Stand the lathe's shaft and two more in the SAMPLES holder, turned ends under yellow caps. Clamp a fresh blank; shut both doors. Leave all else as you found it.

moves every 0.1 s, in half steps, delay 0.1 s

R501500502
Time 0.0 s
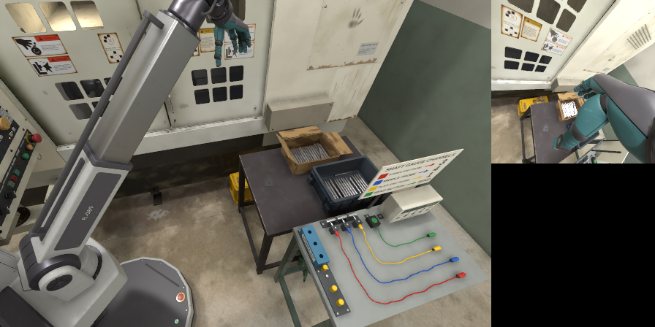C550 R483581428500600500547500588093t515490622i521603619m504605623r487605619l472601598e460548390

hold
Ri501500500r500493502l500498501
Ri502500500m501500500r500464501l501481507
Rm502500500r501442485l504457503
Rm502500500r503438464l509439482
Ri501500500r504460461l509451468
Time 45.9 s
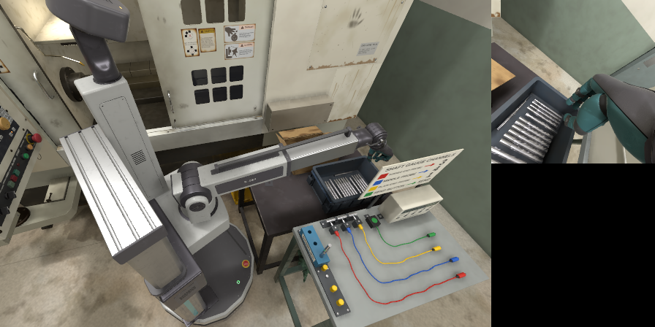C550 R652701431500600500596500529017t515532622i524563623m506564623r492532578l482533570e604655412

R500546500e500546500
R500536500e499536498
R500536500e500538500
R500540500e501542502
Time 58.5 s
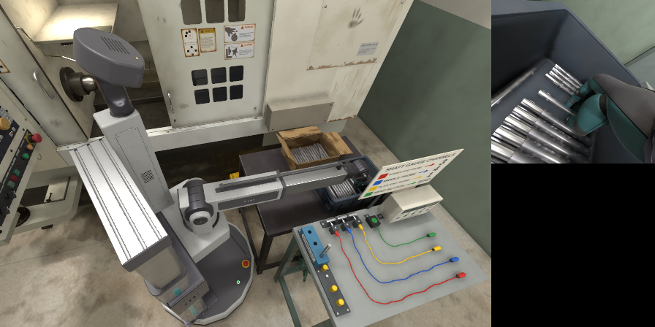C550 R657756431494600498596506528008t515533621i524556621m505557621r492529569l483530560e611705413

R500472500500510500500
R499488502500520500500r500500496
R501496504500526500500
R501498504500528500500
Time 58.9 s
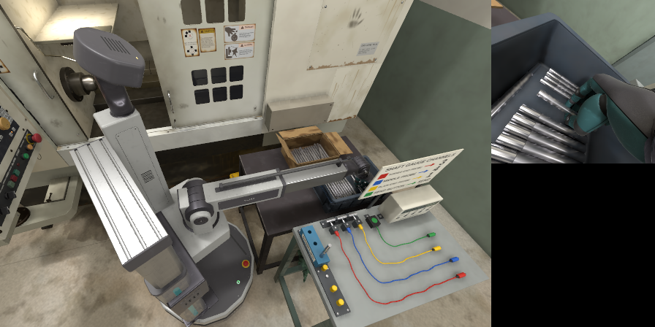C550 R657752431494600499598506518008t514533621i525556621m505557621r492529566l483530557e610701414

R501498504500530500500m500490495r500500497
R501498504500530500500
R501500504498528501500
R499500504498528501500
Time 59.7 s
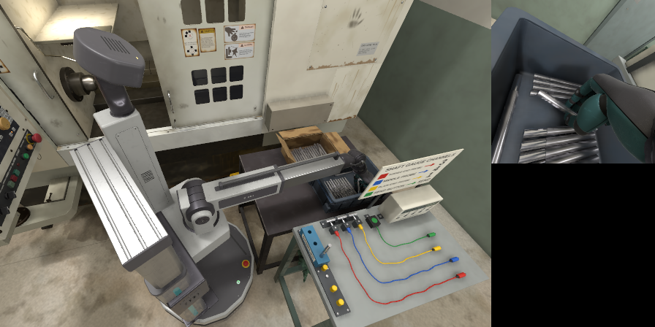C550 R658752432494600502597507476008t514533621i525555621m506557621r492529564l483530557e609701425

R499510502
hold
R500502500500500500500
hold
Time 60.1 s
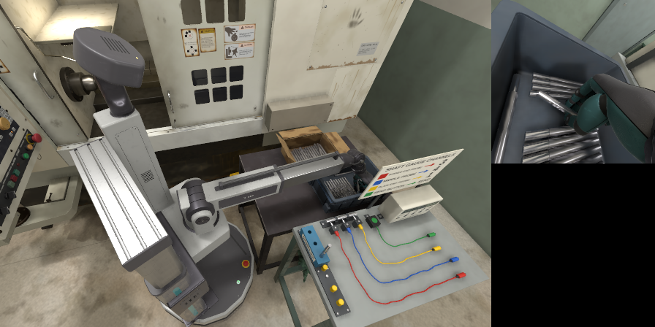C550 R658753432494600502596506473008t514533621i525555621m506557621r492529564l483530557e610702426

Rt505524490i497488496
hold
hold
R502498501500504500500
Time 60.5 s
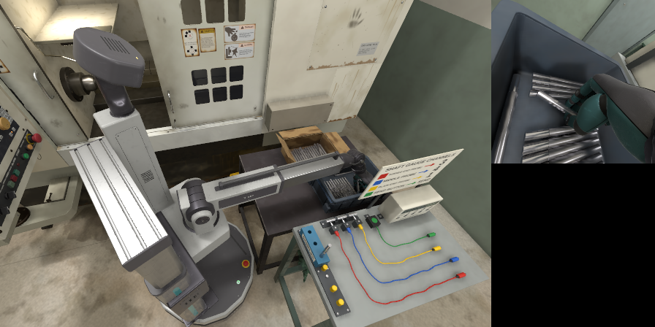C550 R658753432494600502596506473008t515533621i525555621m506557621r492529564l483530557e610702426

R504494501500506500500
R504494501500508500500
R504498501500508500500
R505504503500508500500
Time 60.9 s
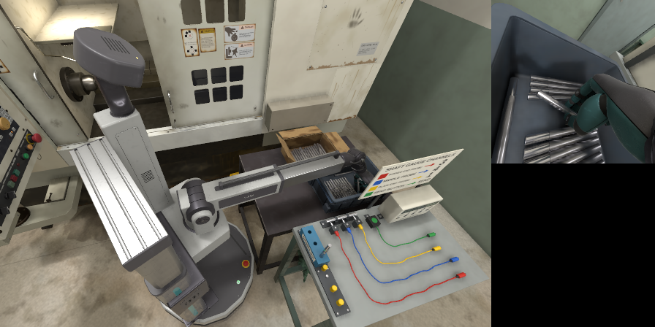C550 R658753432494600502595506468008t515533622i525555621m506557621r492529564l483530557e610702427

R504506501
hold
hold
R500504500t504522491i497491497m500492496
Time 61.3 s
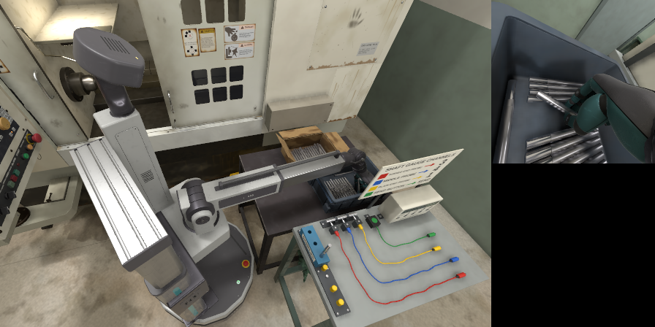C550 R659753433494600502594506466008t515533622i525555621m506556621r492529564l483530557e611702428

Rt502509497i499496499m500497499r500500499
Rt500499500i501500500m500501500r500500499l499500500
Ri500501500r499500500l500500499
Rm500501500r499500500l501500500
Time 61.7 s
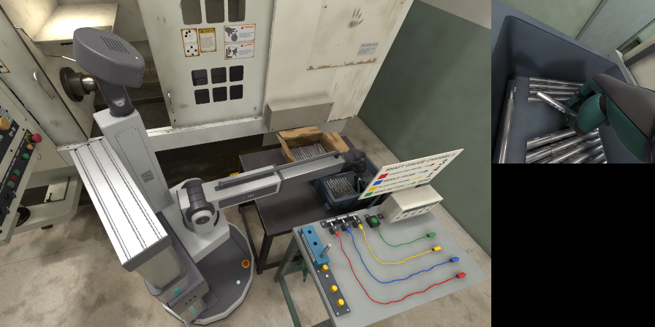C550 R659754433494600502594506466011t515531622i525555621m506557621r492529564l482530557e611702428

Rt500500499i499501500m500501500r500500501l501500500
Rt500498500i500502501m500502500r501500500
Rt500496500i500506501m500506500r500500503l500500502
Ri500509502m500507501r499501506l500500505
Rt501500500i499507501m500505501l500501510
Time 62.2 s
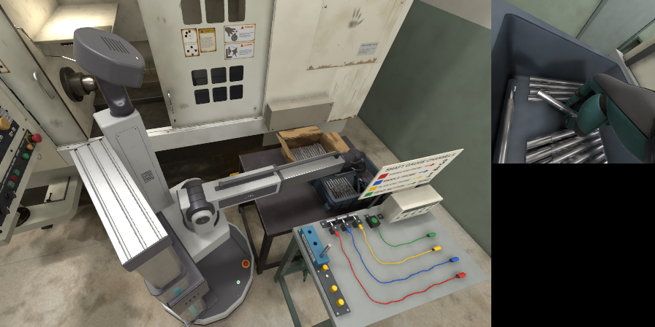C550 R659754433494600502594506466016t514529622i525559622m506560621r493528565l483530557e611703428

Rt501502500i499503500m500501501l500501507
Rt500503500r500501503
R499500498i500502500r500501503l500500502
R498500499500496500500t500502500r500501503l500501502
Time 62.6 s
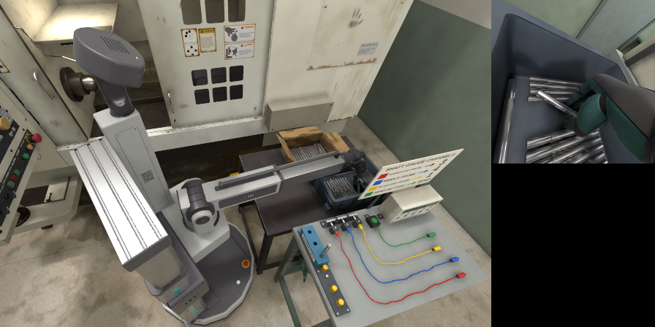C550 R659754433494600502594506466020t515529622i523564623m506565623r492530572l482531564e611703428

R497500497r500501503l500501502
R497500497500496500500r500501503l500501502
R495500497500494500500i500499500r500501503l500501505
hold
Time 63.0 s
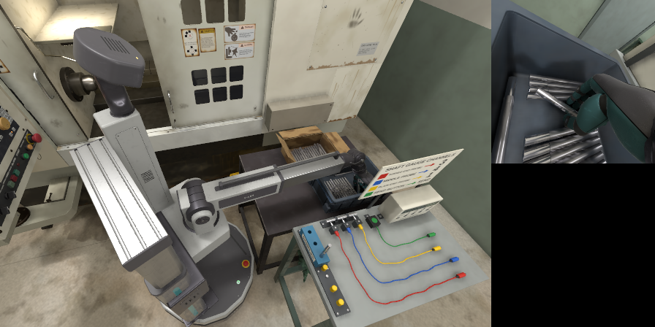C550 R658754432494600502595506468019t515531622i524565623m506564623r492531576l482532566e610703427

R498500499500496500500
hold
hold
hold
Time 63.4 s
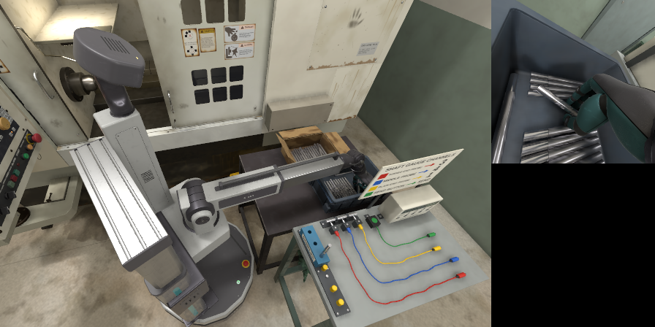C550 R657754432494600502596506471019t515531622i524564623m506564623r492532579l482532570e610703426

Rt500502500i500498500m500498500
Rt500504500i500496499m500496500
hold
Rt500504500i500497499m501496500
Rt500501500i500499500m501495500
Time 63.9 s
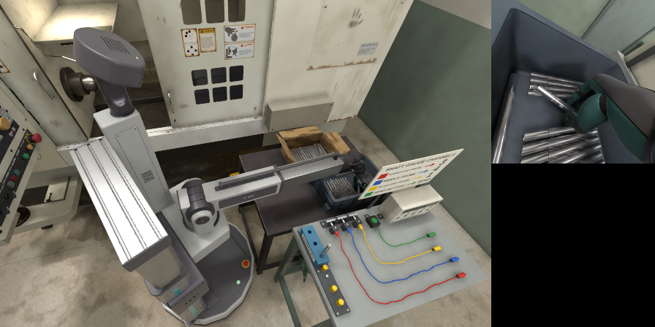C550 R657754432494600502596506471013t515534622i524561622m506561623r492532579l482532570e610703426

Ri500504501m500499500
Rt501510496i499499500m499496498r500499497l500500498
Rt502520491i499494498m499492495r500499496l501499496
Rt503523490i499490497m499488494
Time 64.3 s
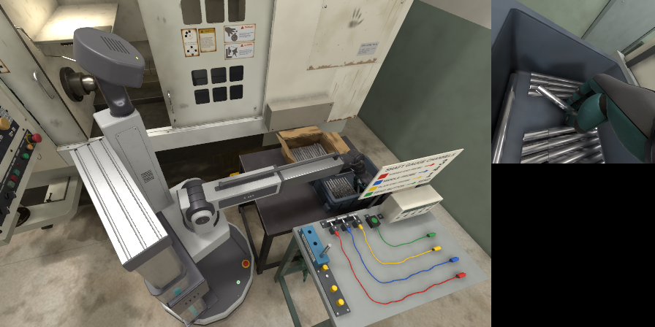C550 R657754432494600502596506471011t515535621i523562622m506560623r492531578l482532569e610703426

R500500500t503520492r500499496l502499496
R500496500t502519492i498491498m499487494r500499496l502500496
R500484500r500499496l501500496
R500468500i498490497r500499496l501499496
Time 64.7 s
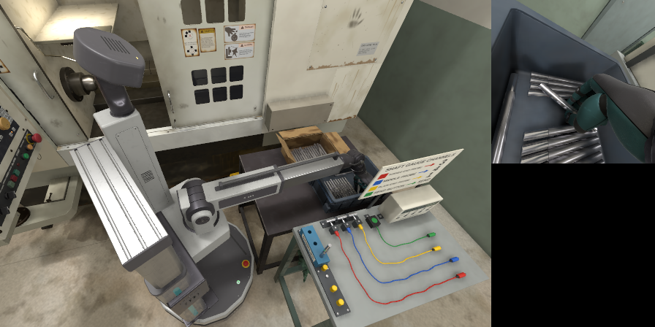C550 R657754432494600502596506471009t516537621i523562622m506560623r492530573l484531564e610703426

R500446500r500499496l500499496
R500428500
R500420500r500499496l500500498
R502416499
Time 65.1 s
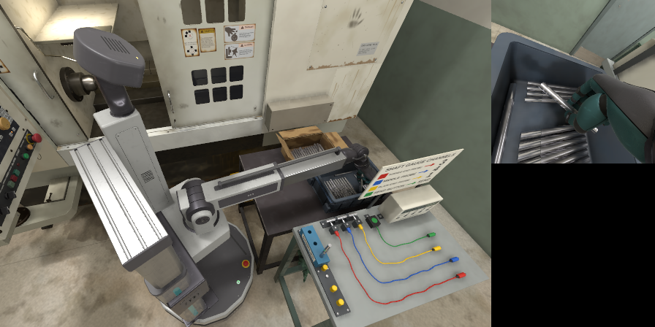C550 R657741432494600502596506471008t516537621i523561622m505560622r492529569l484530559e609693426

R502418499r500500496l500501498
R500426500
R501444502t501519491r500500496
R501464502
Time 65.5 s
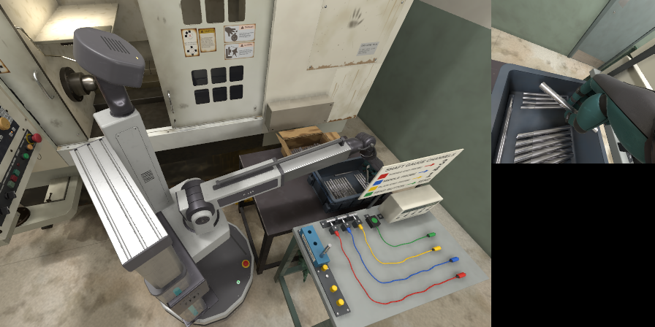C550 R657724431494600502596506471008t516537621i523561622m505559622r492529566l483531557e610678426

hold
R500496500
hold
hold
Rt500519492 B500503502
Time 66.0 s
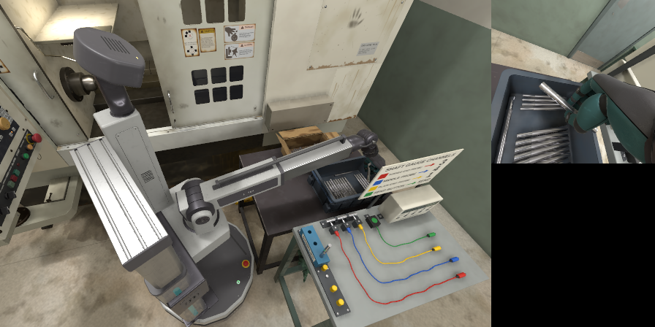C550 R657722432494600502596506471008t516537621i523561622m505560622r492529565l483531556e610674426

B499513512
B496527526
B494540538
B492549546
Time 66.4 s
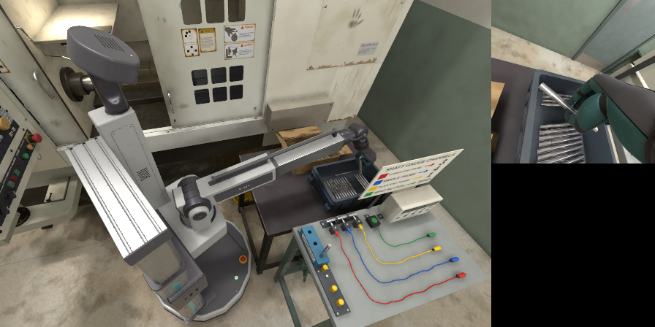C550 R647722448494600502597507476008t515537621i523561622m505560622r492529565l483531556e603674437

B492551549
B493546545
B494537536
B496522522
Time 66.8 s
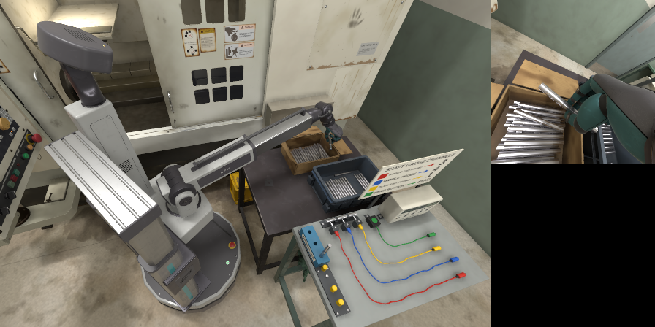C550 R617721489494600500599506490008t515537621i523561622m505560622r492529565l483531556e575674471

hold
hold
hold
hold
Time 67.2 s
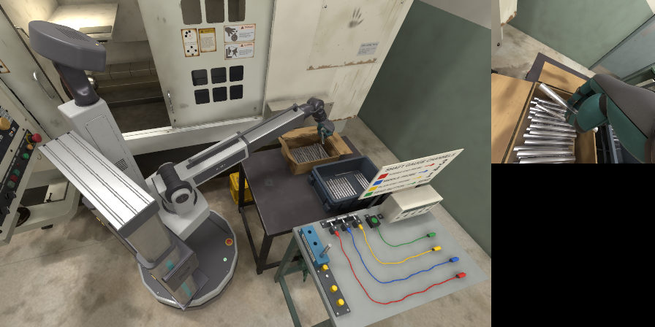C550 R612722495494600500599506492008t515537621i523561622m505560622r492529565l483531556e566675480

hold
hold
R496496485496500501500
R491492465492498502500
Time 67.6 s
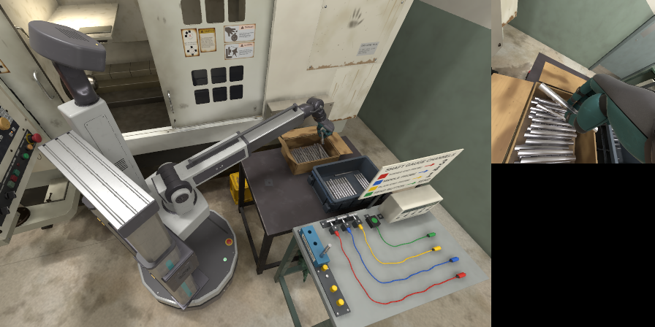C550 R611722495494600500600506492008t515537621i523561622m505560622r492529565l483531556e566674480

R483486436486498504500
R477480411478496504500
R472476392472496505500t500519492
R470476384470496506500
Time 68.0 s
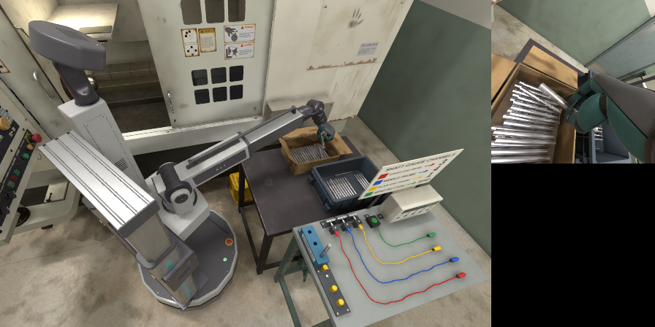C550 R607718479492599487600507494008t515537621i523561622m505560622r492529565l483531556e564672472

R471474381470496506500
R469474382470498506500
R469476380469498508500
R469476382469496508500
